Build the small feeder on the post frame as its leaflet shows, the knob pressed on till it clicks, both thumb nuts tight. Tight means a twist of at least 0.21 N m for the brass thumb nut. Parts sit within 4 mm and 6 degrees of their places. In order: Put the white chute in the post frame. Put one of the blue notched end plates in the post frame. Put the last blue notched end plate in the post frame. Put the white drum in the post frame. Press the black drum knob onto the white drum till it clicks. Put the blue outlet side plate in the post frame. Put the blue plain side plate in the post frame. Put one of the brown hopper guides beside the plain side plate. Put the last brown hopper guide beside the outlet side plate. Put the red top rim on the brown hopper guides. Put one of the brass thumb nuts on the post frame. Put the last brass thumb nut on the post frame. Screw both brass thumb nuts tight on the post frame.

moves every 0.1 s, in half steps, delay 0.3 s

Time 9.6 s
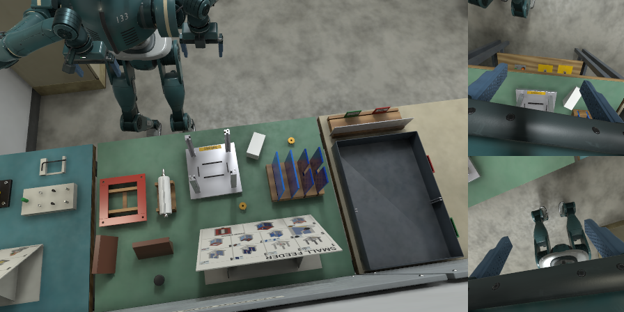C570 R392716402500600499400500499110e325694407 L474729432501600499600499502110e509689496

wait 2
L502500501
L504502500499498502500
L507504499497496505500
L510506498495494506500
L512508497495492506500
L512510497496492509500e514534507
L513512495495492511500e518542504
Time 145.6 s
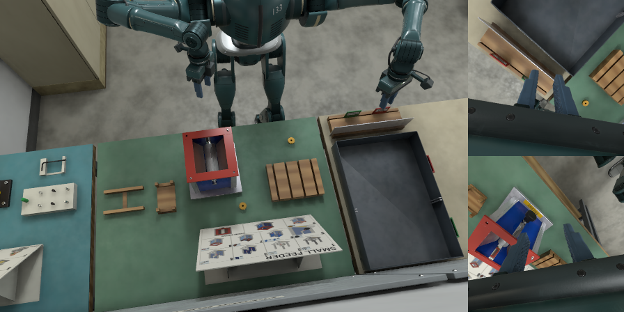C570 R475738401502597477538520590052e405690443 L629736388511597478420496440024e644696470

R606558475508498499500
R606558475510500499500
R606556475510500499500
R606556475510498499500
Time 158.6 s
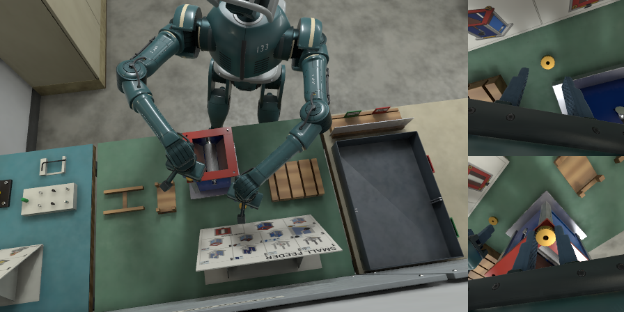C570 R464751327500600500407500537027e423702390 L510782312500600501407500537052e563715365

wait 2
L500498500
hold
L500498500
hold
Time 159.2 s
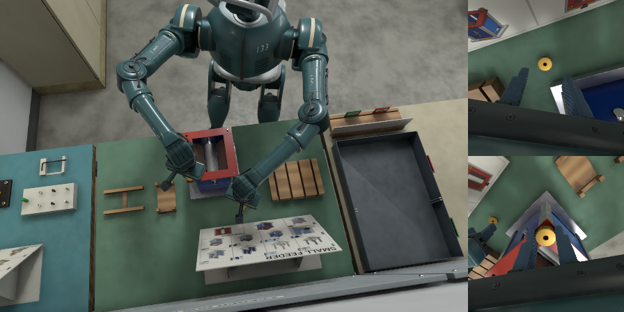C570 R464751327500600500407500537027e423702390 L509782312500600500407500537052e561716365

hold
L503524501
L505548502
L506568504
L501566504
L501558502
L500542500
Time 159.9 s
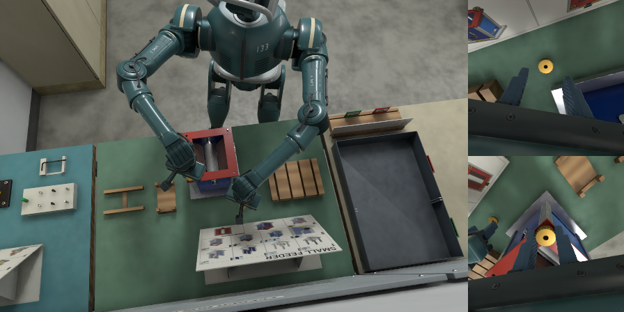C570 R464751327500600500407500537027e423702390 L510787312500600500407500537052e562718364

L500520500
hold
L500500500499500503500
L500500500499500503460
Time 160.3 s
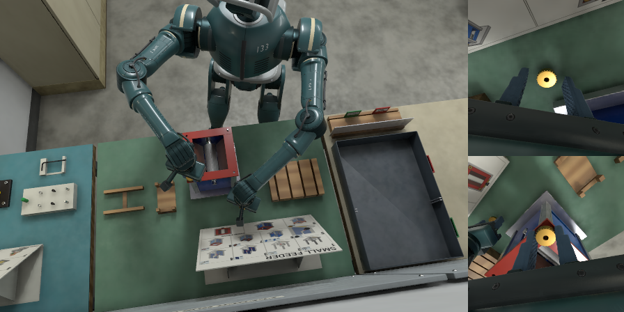C570 R464751327500600500407500537027e423702390 L510799312500600500407500537052e561725364

L500498500500500500460
L501498502500500500460
L501500502500500500461
hold
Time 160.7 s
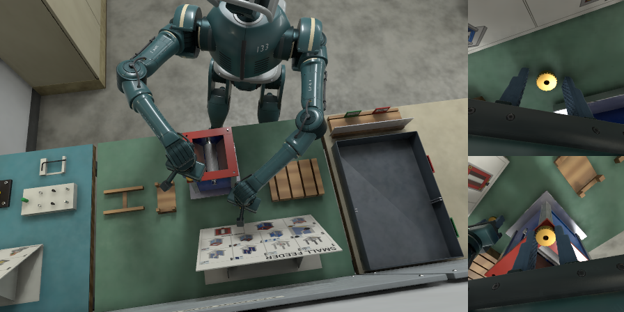C570 R464751327500600500407500537027e423702390 L510800312499600500407499537048e561725364

hold
hold
hold
hold
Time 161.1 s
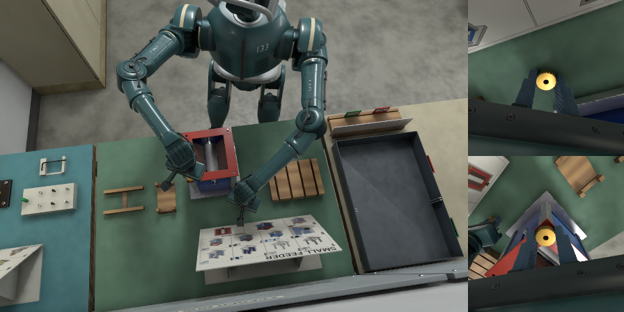C570 R464751327500600500407500537027e423702390 L510800312500600500407500537027e561725364

hold
L498500501
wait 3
L502470499500494500500
L506436498500486500500e510456503
L522400496500476500500
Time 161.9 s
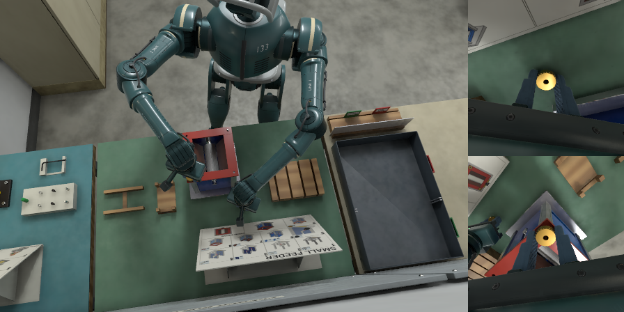C570 R464751327500600500407500537027e423702390 L510800312500600500407500537027e561725364

L539386501502466499500
L550384516504456499500
L549396540504452499500
L540402569504444499500
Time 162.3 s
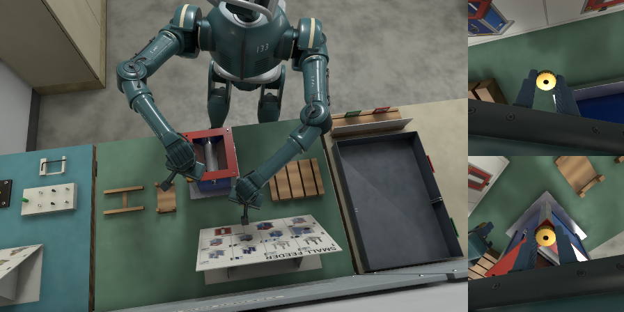C570 R464751327500600500407500537027e424702390 L513785312500600500403500525027e564718364

L525410593504438499500
L505420609504434499500
L488428613503434497500e528424543
L471434615501434497500
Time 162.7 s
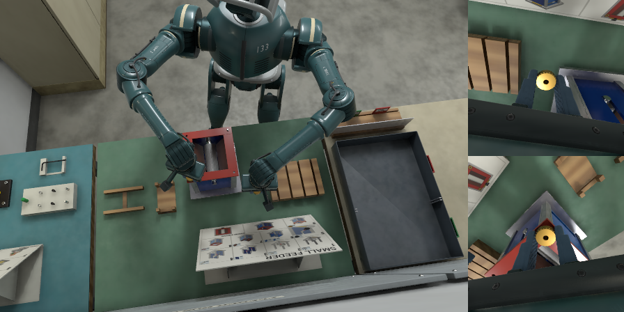C570 R464751327500600500407500537027e423702390 L522764322499600501401500488027e577702368

L459440615499438498500
L445448612499444498500
L431454608499450498500
L420464595499456498500
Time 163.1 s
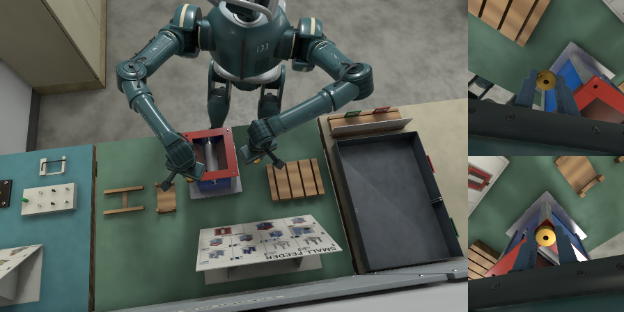C570 R464751327500600499407500537027e423702390 L518749345500600501417500445027e584687377

L420478578500464500500
L437496549500476500500
L458510524500488500500
L479510508501494502500
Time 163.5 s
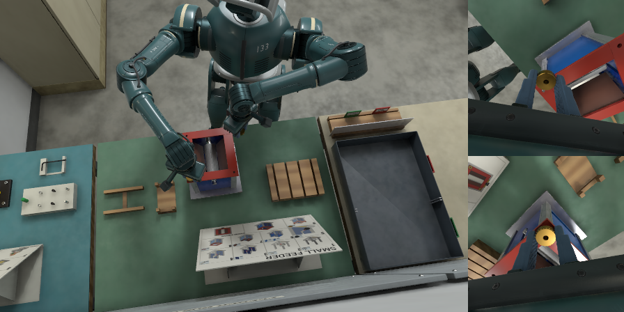C570 R464751327500600499407500537027e423702390 L504741366501600500440500420027e576675384

L492504503501498502500
hold
hold
L501502502
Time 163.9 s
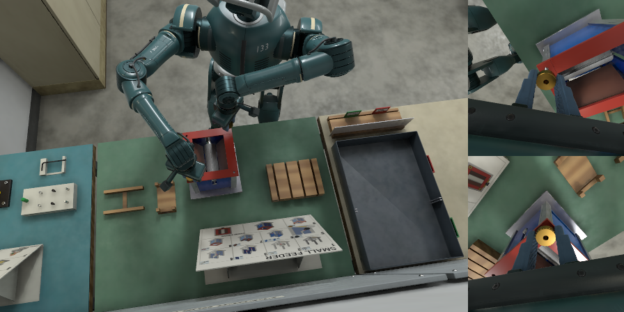C570 R464751327500600500407500537027e423702390 L496742370500600500448500415027e568673386

L501506502
L498510501
L498512501
L498512501
L499512503
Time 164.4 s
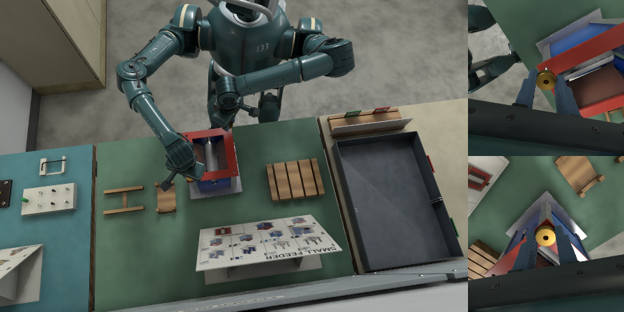C570 R464751327500600499407500537027e423702390 L496743370500600500448500415027e568673386

L499510503
L498510501
L498510501497500499500
L498512501
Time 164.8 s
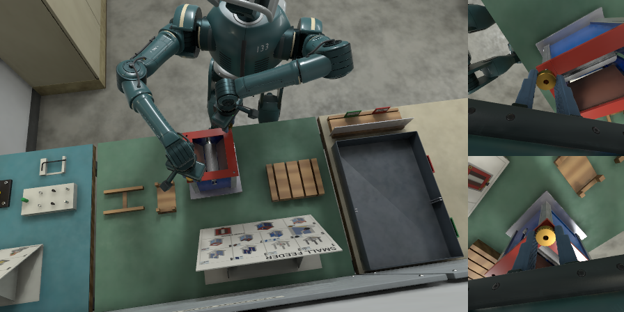C570 R464751327500600499407500537027e423702390 L496745370500600500448500415027e567673385

L499512503
L501512502
L501510502
L501510502
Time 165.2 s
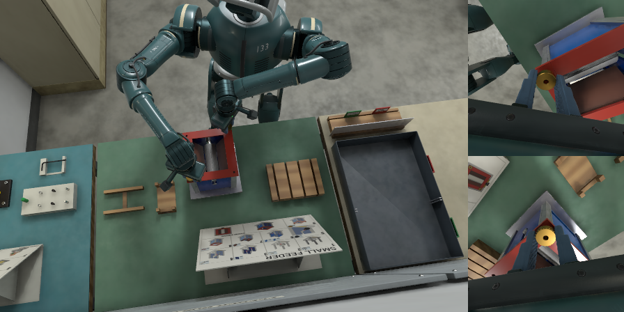C570 R464751327500600500407500537027e423702390 L495748370501600499448499415027e566674385

L498510501
L498514501
R500500500500500500500 L500500500
hold
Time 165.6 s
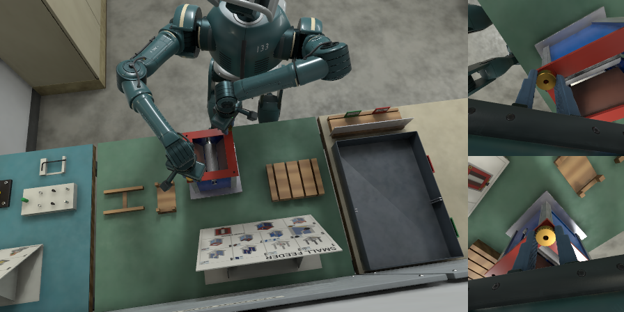C570 R464751327500600499407500537027e423702390 L495750370501600499448499415027e566674384

hold
hold
hold
hold
L496498501
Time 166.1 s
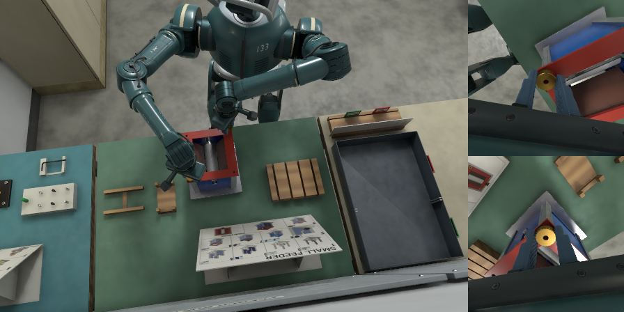C570 R464751327500600499407500537027e423702390 L495750371501600499448499415027e566675384

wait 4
L498502501
L498506501
L500510500
L501510502
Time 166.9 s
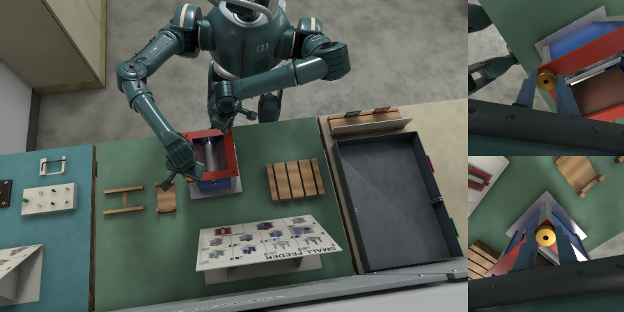C570 R464751327500600499407500537027e423702390 L495750371501600499448499415027e565674384

L501510502
hold
L500500500500500500500
L501500502
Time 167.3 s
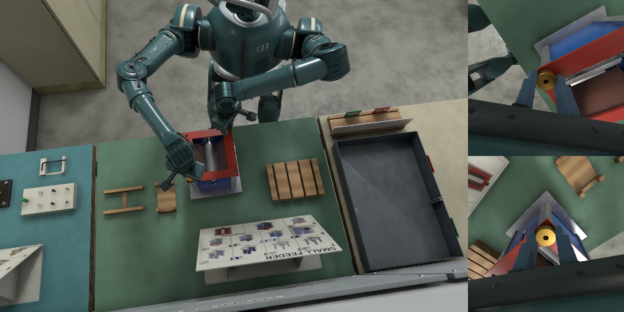C570 R464751327500600499407500537027e423702390 L495751370501600498448499415027e565675384

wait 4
R500502500500542500500 L499502503502542499500
R500504500500586500500 L499502503502586499500
R500504500500606500500 L499504504502606499500
R500504500500606500500 L499504503504608499500
R498504501500606500500e503486503 L499502503504608499500
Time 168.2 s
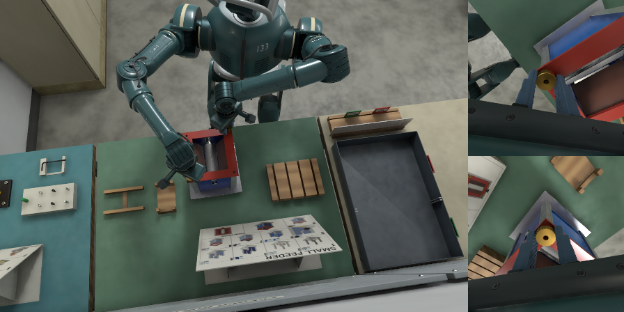C570 R464751327500600499416500554027e424702390 L495751370501600498433499426027e565676383

R498504501500606500500 L499502503502608499500
R499504503500608500500 L499502503502608499500
R499504503500608500500 L499502503502608499500
R499504503502606499500 L497502503502608499500
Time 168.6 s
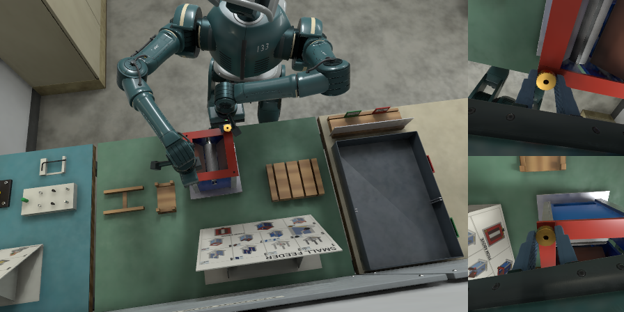C570 R464751327500600499477501597027e424700390 L495751370501600499400501493027e568683377

R499504503502608499500e506486504 L497502503502610499500e502528487
R499504503500606500500 L497502503502608499500
R499504503500606500500 L497502503502608499500
R499504504502606499500 L497502503502608499500
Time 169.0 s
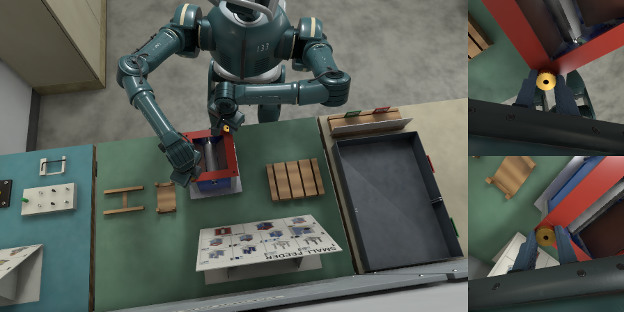C570 R464751326500600499551501586027e425698391 L495751370501600498424502564027e569689373

R499504504502608499500 L497502503503610501500
R499504504502608499500e510482505 L496502506503610501500e500526489
R499504504502606499500 L496502506502608499500
R499504504502606499500 L496502506502608499500
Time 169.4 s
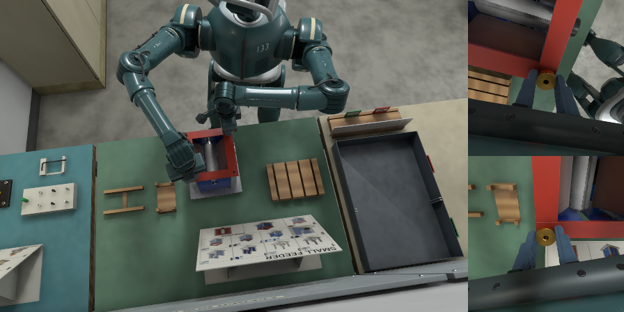C570 R464751326500600499596501527027e426695392 L495751370501600498489502599027e569695371

R499504504502608499500 L496502506504610499500
R501504504502608499500 L496502506504610501500
R501504504502606499500e503496501 L498502505504608501500e497520492
R501504504500606500500 L498502505503608501500
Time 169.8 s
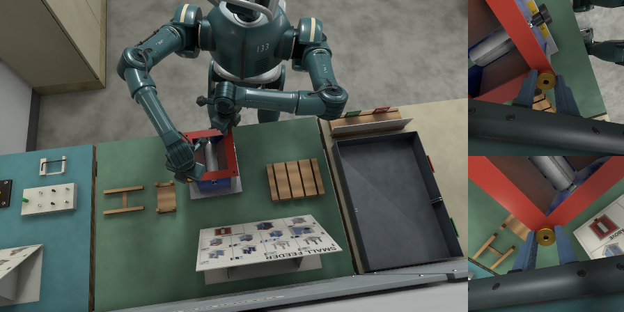C570 R464751326500600499588500453027e428691393 L495751370501600498561501579027e569700369

R501504504500606500500e497504499 L498502505502608499500
R501504504502608499500 L498502505502610499500
R501504504501608497500 L497502503502610499500
R501504502500608500500 L497502503502610499500
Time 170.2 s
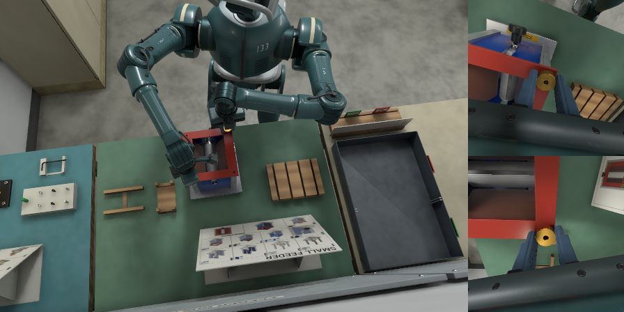C570 R464751326499600499530499405027e430689393 L495751370501600498599500514026e569704367

R501504502500598500500 L495502504502600499500
R501504502500562500500 L495502504502564499500
R501504502500524500500 L495502504502526499500
hold
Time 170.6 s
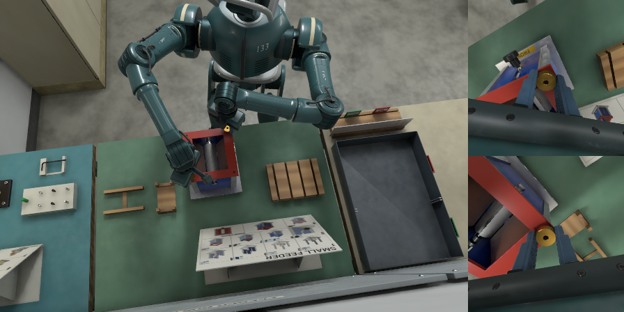C570 R464751327499600499455499410027e431688394 L495751370501600498581499442026e568709366

hold
R498500501500500500500 L498500501500500500500
hold
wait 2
R500500500500500500500
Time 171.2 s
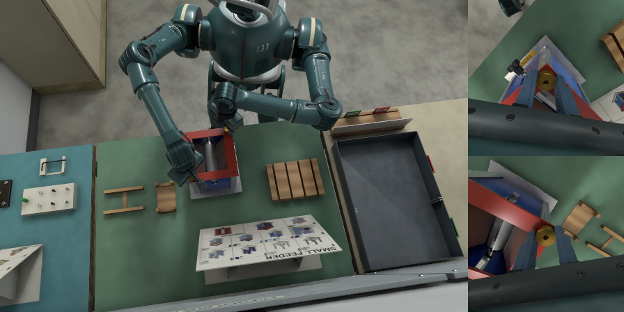C570 R464751327500600499439499421027e432687394 L495751370501600499569498427026e568710365

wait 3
R498500501500500500514 L500500500500500500514
R498500501500500500509 L500500500500500500510
hold
hold
L500500500
R502502499500472500500 L498500501500474500500
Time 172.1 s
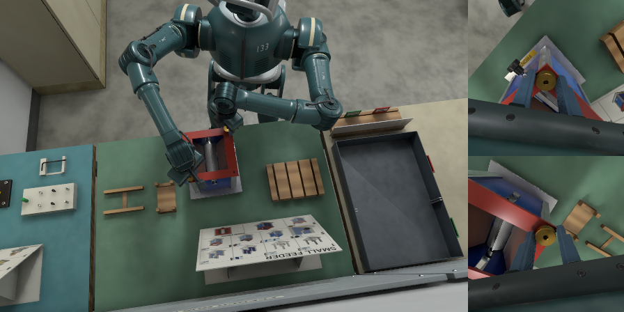C570 R464751327499600499439499421036e432687394 L495751370501600499569498427036e568710365

R503504501500428500500 L497502503501432502500
R503504501500400500500 L497502503500402500500
R500500500500392500500 L499500503500392500500
R500500500500390500500 L500500500500390500500
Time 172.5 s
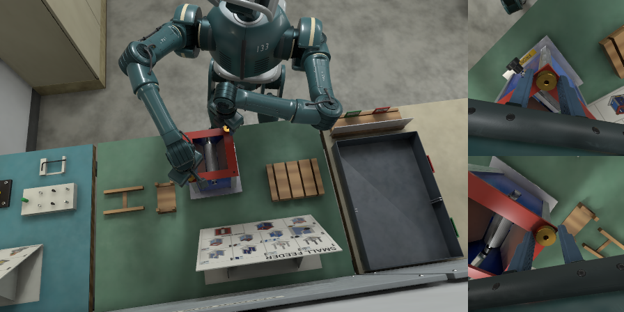C570 R464752327499600499450499413036e431687394 L495751370501600499577498437036e568710365

R500500500500390500500 L502500499498390501500
R500500500500392500500 L502500499498392501500e505476507
R500500500500390500500 L500500500500390500500
R500500500500390500500 L500500500500390500500
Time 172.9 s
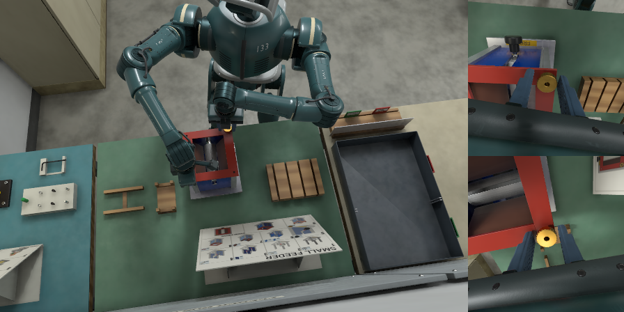C570 R464752327500600499525499403036e428691393 L495751371501600499600499508036e568707366

R500500500500390500500e495510498 L500500500500390500500
R500498500500390500500 L500498500498390501500
R500498500500392500500 L500498500498392501500e502470512
R500500500500392500500 L500500500500392500500
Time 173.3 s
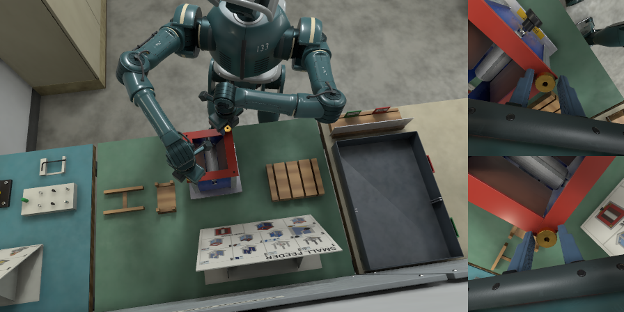C570 R464752327500600499586500450036e426695392 L495751371501600499564500576036e569703367

R500500500500390500500 L500500500500390500500
R500500500500390500500 L500500500498390501500
R500498500500392500500 L500500500498392501500
R500500500500392500500e497506499 L500500500498392501500
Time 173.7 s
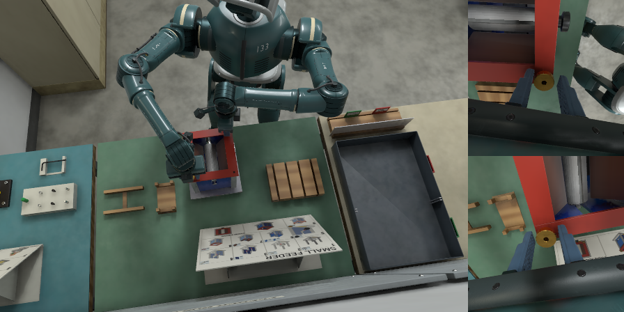C570 R464752327500600500597500525036e425697391 L495751371501600499492501600036e569697369

R501500497499392498500 L500500500500392500500
R502500499500390500500 L500498500500390500500e496466518
R500500500500392500500 L500500500500390500500
R500498500500390500500 L500500500498390501500
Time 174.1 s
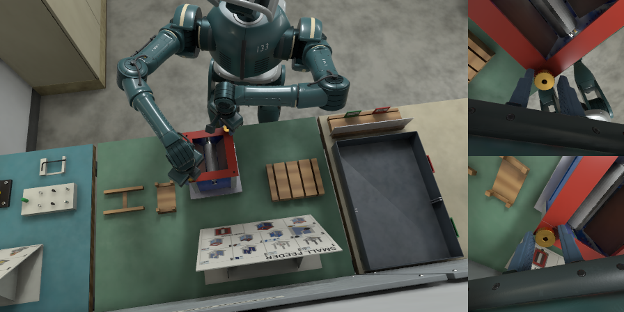C570 R464752327500600500550500586036e424700390 L495751371501600499423501564036e569692372

R498498501500390500500 L500500500498392501500
R500500500500390500500 L502500499500392500500
R500500500500390500500 L502500499500390500500
R500500500500392500500e499504498 L500498500500390500500
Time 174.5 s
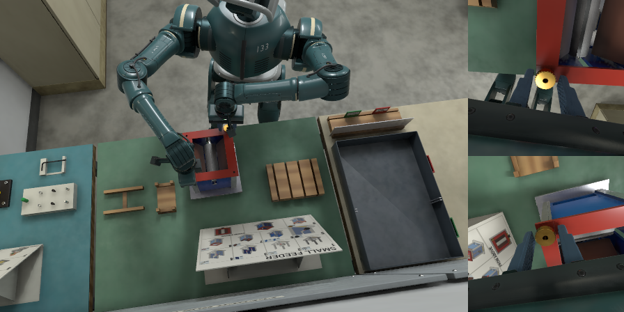C570 R464751327500600500475500597036e424702390 L495751371500600499400500491036e568686376

R500500500500392500500 L500498500500392500500
R500500500500418500500 L500500500499418498500
R500500500500460500500 L499500498499460498500
L499500498500490500500
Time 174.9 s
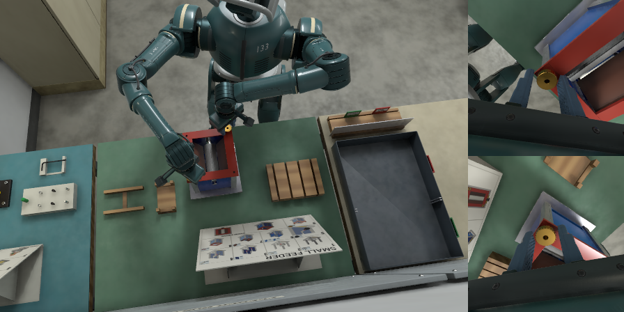C570 R464751327500600500414500551036e423704389 L495751371500600499436500424036e567680380

R500500500500500500464 L500500500500500500464
hold
R500500500
hold
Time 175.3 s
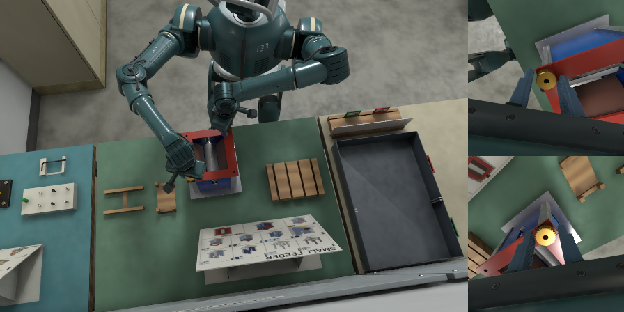C570 R464751327500600500403500525036e423705389 L495751371501600499459500409036e565676382

hold
R500500500500528500500 L501500502500528500500
R500500500500570500500 L501500502500570500500
R500500500500600500500 L501500502502602499500e511526479
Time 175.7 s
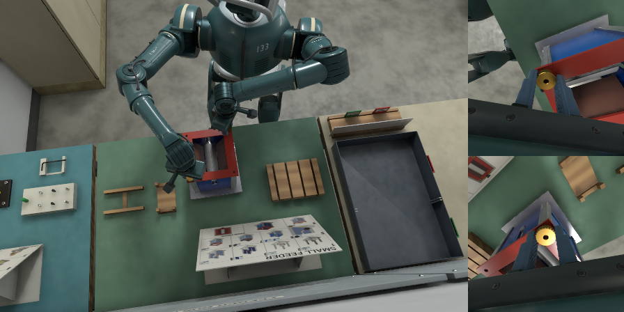C570 R464751327500600500403500525027e423705389 L495751370501600499459500409027e565676382

R500500500500608500500 L501500502502612499500
R500500500500610500500 L499500503502612499500
R500500500500612500500e502484506 L499500503502610499500
R498500501500612500500 L499500503502610499500
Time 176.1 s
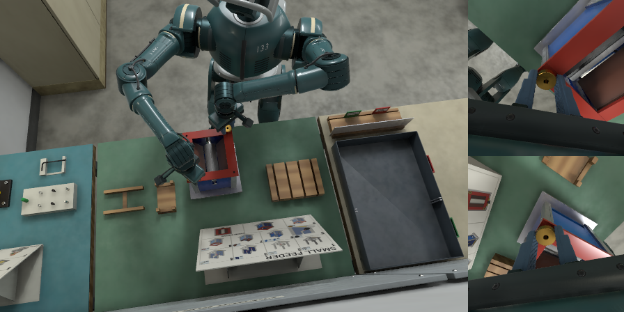C570 R464751327500600500428500569027e423704389 L495751370501600499419500441027e566680380

R499500503500610500500 L499500503502612499500
R499500503500610500500 L499500503504610499500
R499500503500610500500 L497500503502610499500
R499500503500610500500 L497500503502610499500e500526487
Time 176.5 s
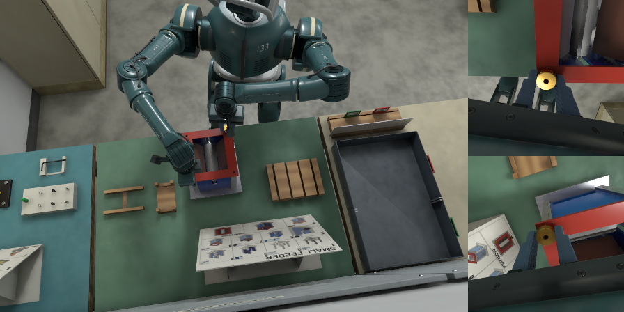C570 R464751327500600499499501600027e424702390 L495751370501600498401501516027e568686375

R499500503500610500500 L497500503503610501500
R499500503500610500500e506484504 L495500504503610501500
R499500503502610499500 L495500504503610501500
R499500504502612499500 L495500504503612501500
